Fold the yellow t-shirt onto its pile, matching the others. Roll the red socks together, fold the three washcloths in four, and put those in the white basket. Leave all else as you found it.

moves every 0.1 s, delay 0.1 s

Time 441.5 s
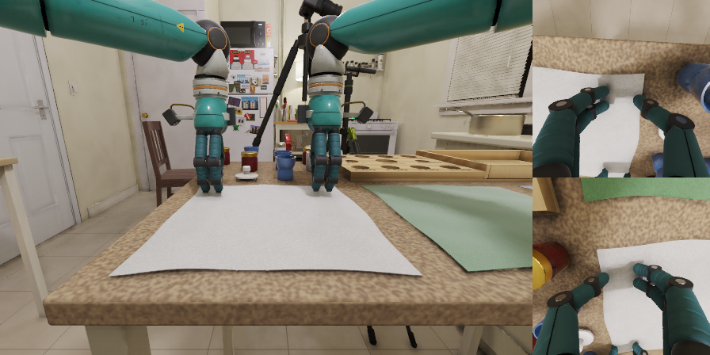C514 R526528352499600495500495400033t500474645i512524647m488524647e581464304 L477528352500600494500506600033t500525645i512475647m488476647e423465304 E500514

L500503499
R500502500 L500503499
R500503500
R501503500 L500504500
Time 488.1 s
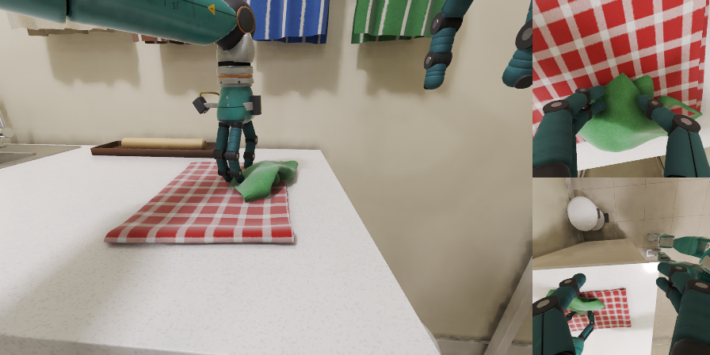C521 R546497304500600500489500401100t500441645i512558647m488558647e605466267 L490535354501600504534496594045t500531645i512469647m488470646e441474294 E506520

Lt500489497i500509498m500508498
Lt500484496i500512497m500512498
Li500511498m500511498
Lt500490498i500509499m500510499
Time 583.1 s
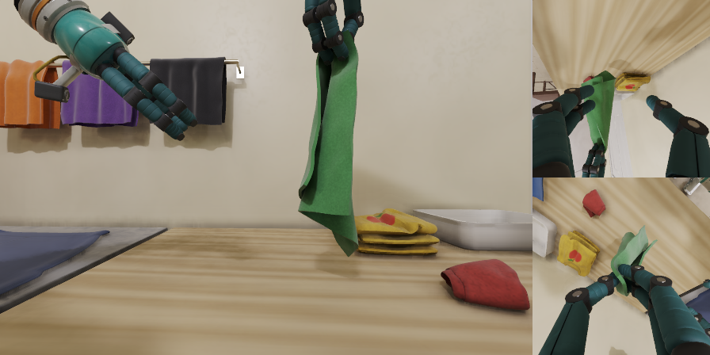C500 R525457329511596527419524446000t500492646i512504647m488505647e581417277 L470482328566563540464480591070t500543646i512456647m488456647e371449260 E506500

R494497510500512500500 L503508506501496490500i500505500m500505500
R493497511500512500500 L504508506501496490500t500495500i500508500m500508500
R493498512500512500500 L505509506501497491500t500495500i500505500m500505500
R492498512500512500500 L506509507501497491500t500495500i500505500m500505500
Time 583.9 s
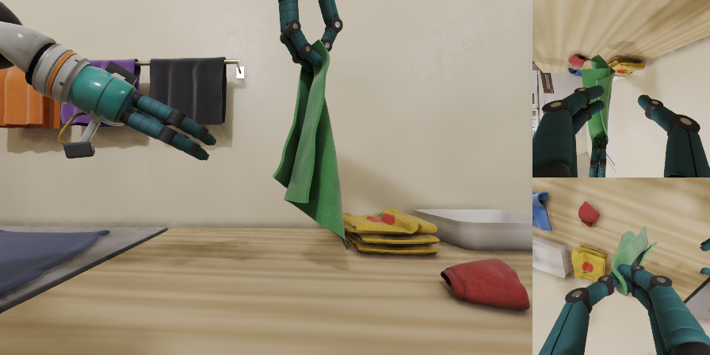C500 R519454339520596521405524479000t500492646i512504647m488505647e564418282 L475489334577540550450489586046t500532646i512469647m488469647e370452261 E506500

R495499508500508500500 L507507504500498494500t500496499i500503499m500502499
R494499509500508500500 L507507504500498494500t500499500i500502500m500502500
R493499509500508500500 L508508505501498494500
R493500509500508500500 L508509505501498494500
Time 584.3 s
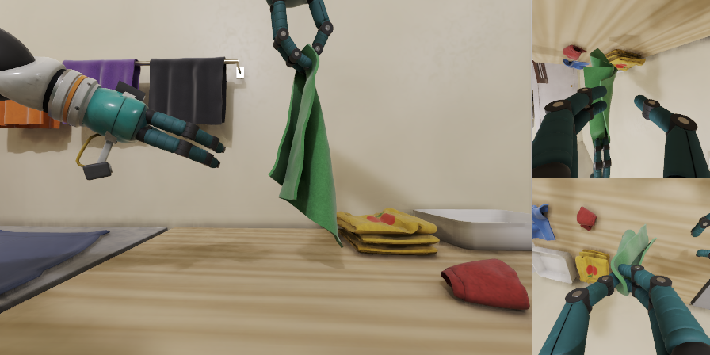C500 R516454343522596518403524492000t500492646i512504647m488505647e555420283 L478492335579533552447494585038t500527645i512472646m488472646e371456265 E506500

R494500510500508500500 L508508505501498494500
R494500509500507500500 L508506505501497494500
R495500506501506500500 L506505504500498495500
R497500505501504500500 L505504503500499496500
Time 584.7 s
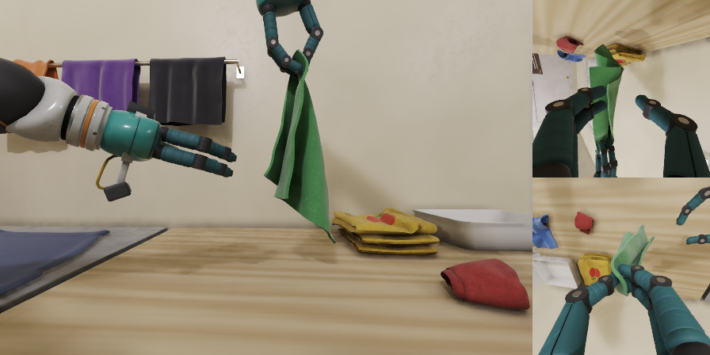C500 R513454347524596514403524504000t500492646i512504647m488505647e543424285 L482496338580524555444498583039t500529646i512472647m488472647e371470270 E506500

R498500503500503500500 L504503502501499497500
R498500502 L502502502
R499500501500501499500
hold
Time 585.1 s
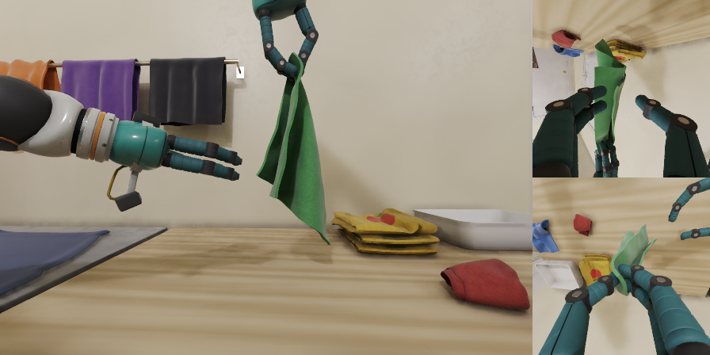C500 R512454349525596514403524508000t500492646i512504647m488505647e540425285 L484497339580521556443500582039t500529646i512472647m488472647e371474271 E506500

hold
hold
hold
hold
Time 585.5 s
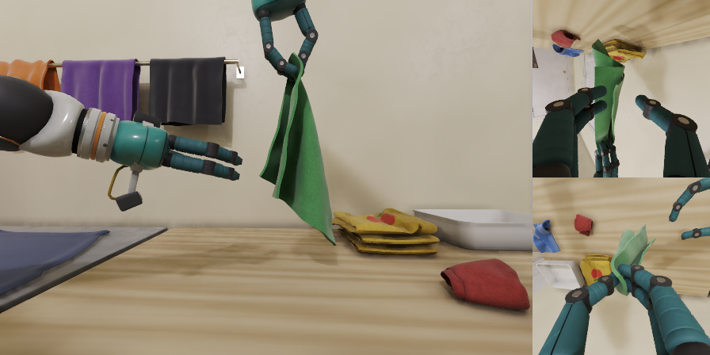C500 R513454349526596514403525509000t500492646i512504647m488505647e539426285 L484497339580521556443500582039t500529646i512472647m488472647e371474271 E506500

hold
hold
hold
hold
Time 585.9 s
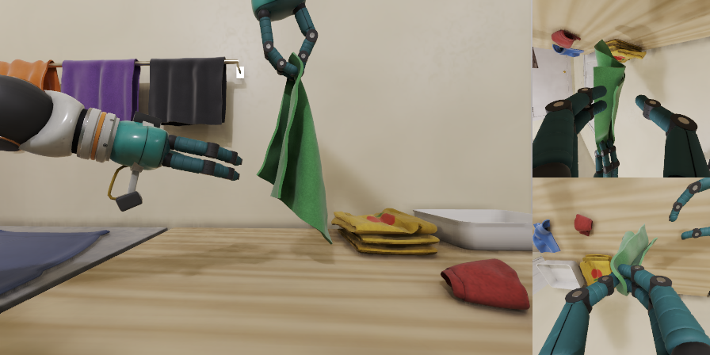C500 R512454349526596514403525509000t500492646i512504647m488505647e539426285 L484497339580521556443500582039t500529646i512472647m488472647e371474271 E506500

hold
hold
hold
hold
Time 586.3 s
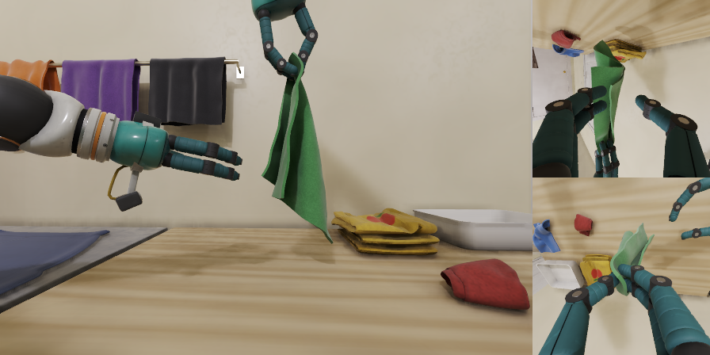C500 R512454349526596514403524509000t500492646i512504647m488505647e539426285 L484497339580521556443500582039t500529646i512472647m488472647e371474271 E506500

hold
hold
hold
hold
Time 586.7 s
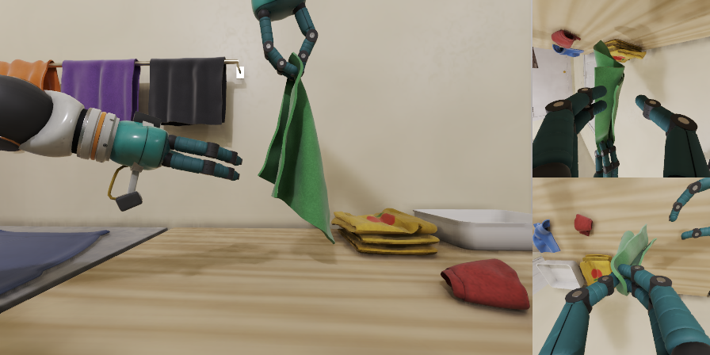C500 R513454349526596514403524509000t500492646i512504647m488505647e539426285 L484497339580521556443500582039t500529646i512472647m488472647e371474271 E506500

hold
hold
hold
hold
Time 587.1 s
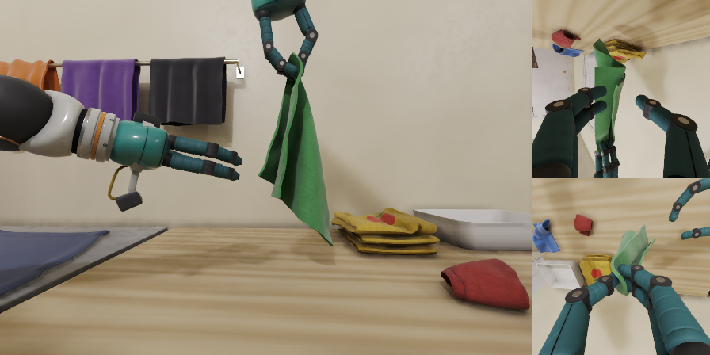C500 R513454349526596514403524509000t500492646i512504647m488505647e539426285 L484497339580521556443500582039t500529646i512472647m488472647e371474271 E506500

hold
hold
hold
hold
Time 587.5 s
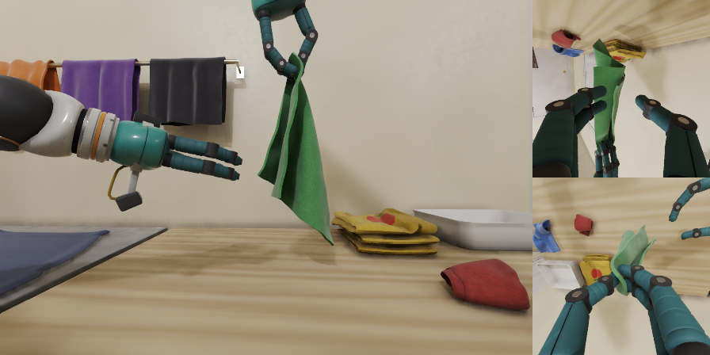C500 R512454349526596514403524509000t500492646i512504647m488505647e539426285 L484497339580521556443500582039t500529646i512472647m488472647e371474271 E506500

hold
hold
hold
hold
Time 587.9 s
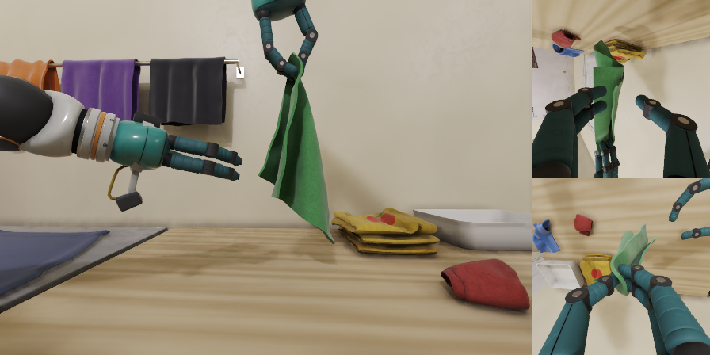C500 R512454349526596514403524509000t500492646i512504647m488505647e539426285 L484497339580521556443500582039t500529646i512472647m488472647e371474271 E506500

hold
hold
hold
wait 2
L509497504e505507509
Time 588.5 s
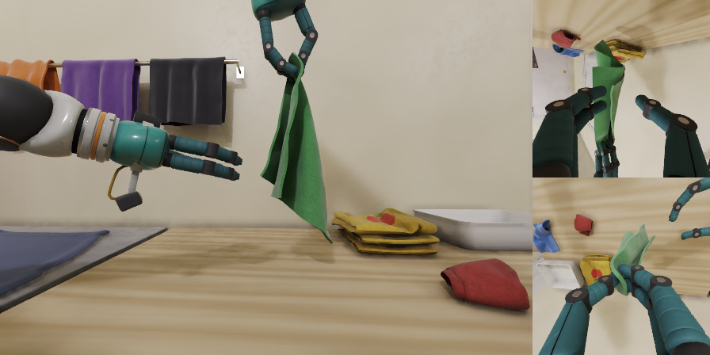C500 R512454349526596514403524509000t500492646i512504647m488505647e539426285 L484497339580521556443500582039t500529646i512472647m488472647e371474271 E506500

L518495508e511512518
L521495509e515514521
L520495509e514514519
L518496508e513513517
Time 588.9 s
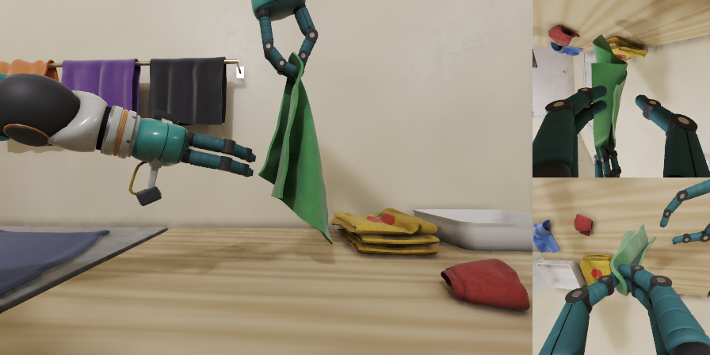C500 R513454349526596514403525509000t500492646i512504647m488505647e539425285 L490495341580521556443500582039t500529646i512472647m488472647e375478277 E506500

L516497507e513513515
L512500507e512512512
L510501507e509511509
L508502506e507509507
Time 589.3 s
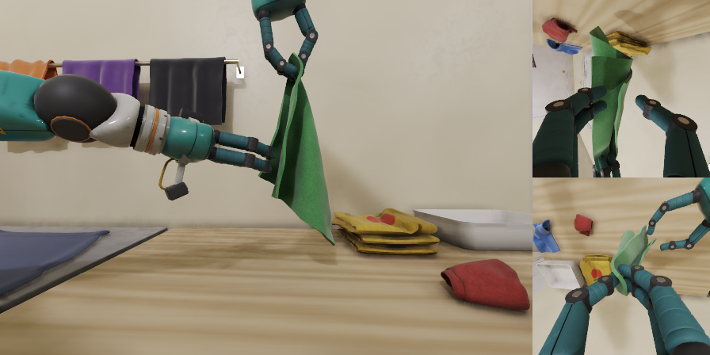C500 R513454349526596514403524509000t500492646i512504647m488505647e539426285 L497494345580521556443500582039t500529646i512472647m488472647e381484284 E506500

L506502506e507509506
L506502506e506510505
L505501506e507508505
L504501505e506507504
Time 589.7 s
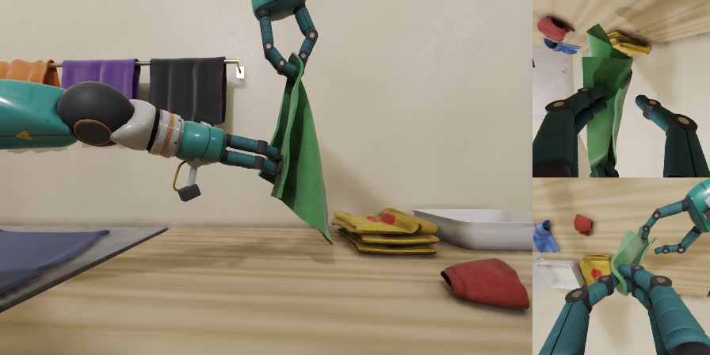C500 R512454349526596514403525509000t500492646i512504647m488505647e539426285 L500495348580521556443499582039t500529646i512472647m488472647e384488287 E506500

R500500500 L503502504t500496500i500504500m500504500e503507502
Lt500497500i500502500m500502500
L501500500t500493498i500506499m500505499
L501500499t500495500i500505500m500505500
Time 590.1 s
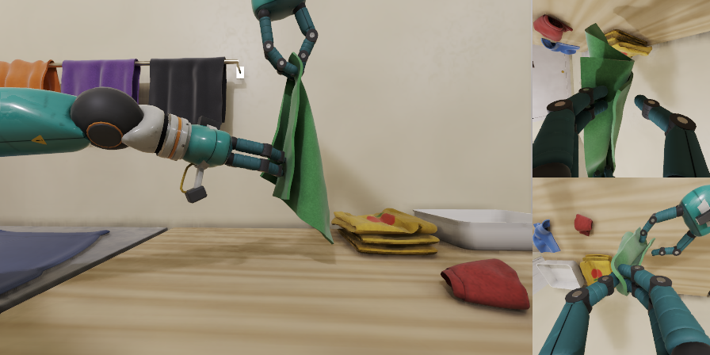C500 R512454349526596514403524509000t500492646i512504647m488505647e539426285 L501495349580521556443499582035t500526646i512474647m488474647e386490288 E506500

Lt500492500i500509500m500509500
L501500499t500491501i500510500m500511500
L502500499t500497499i500503499m500502499
Lt500498500i500503500m500502500
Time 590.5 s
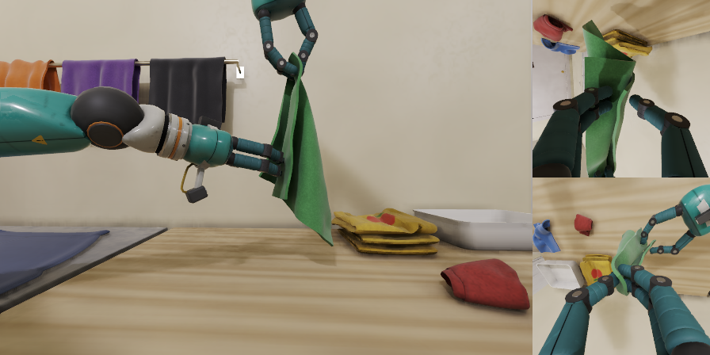C500 R512454349526596514403524509000t500492646i512504647m488505647e539426285 L502495349580521556443499582020t500518645i512482647m488482646e386491288 E506500

Lt500496500i500504500m500504500
Lt500497501i500504501m500503501
Lt500496500i500505500m500504500
Lt500495500i500505500m500505500
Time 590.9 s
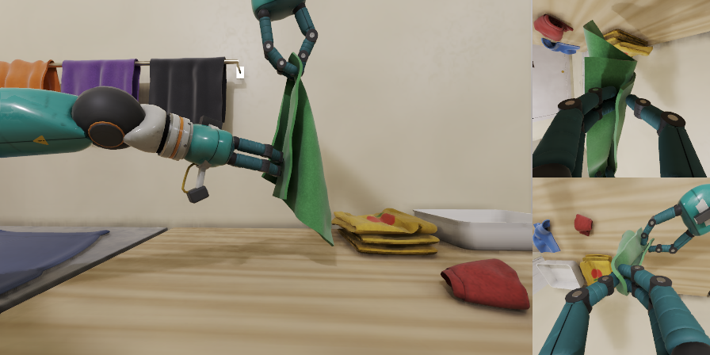C500 R512454349526596514403525509000t500492646i512504647m488505647e539426285 L502495349580521556443499582011t500514645i512486647m488486646e386491288 E506500

Lt500495500i500505500m500505500
Lt500495500i500505500m500505500
Lt500495500i500505500m500505500
Lt500495500i500506500m500505500
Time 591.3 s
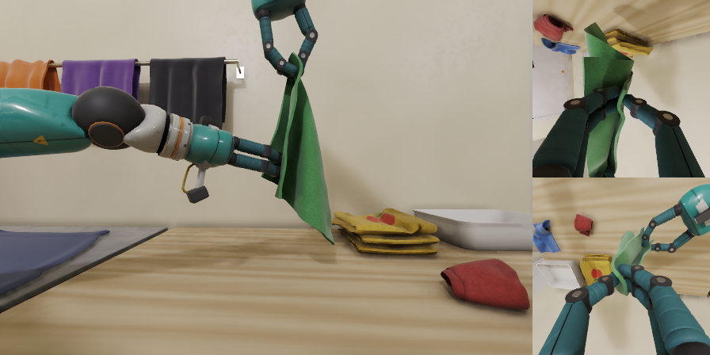C500 R512454349526596514403525509000t500492646i512504647m488505647e539426285 L502495349580521556443499582002t500510646i512491647m488490647e386491288 E506500

Lt500494499i500507499m500506499
Lt500498499i500508499m500507499
Li500508498m500508499
Li500504498m500508499
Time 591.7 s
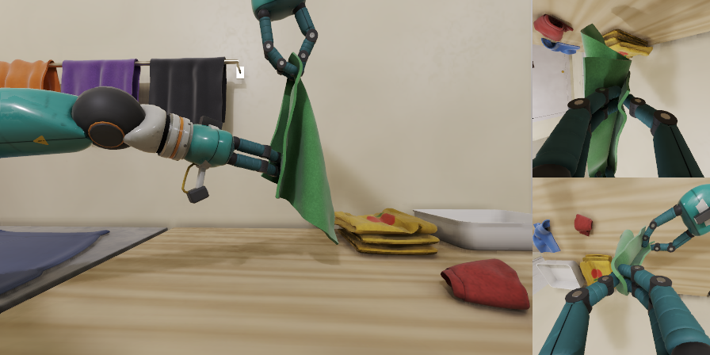C500 R512454349526596514403525509000t500492646i512504647m488505647e539426285 L502495349580521556443499582001t500510647i512492649m488491648e386491288 E506500

Lt500491497i500507497m500505498
Lt500485494i500511495m500509495
Lt500480491i500515493m500513493
Lt500480490i500516492
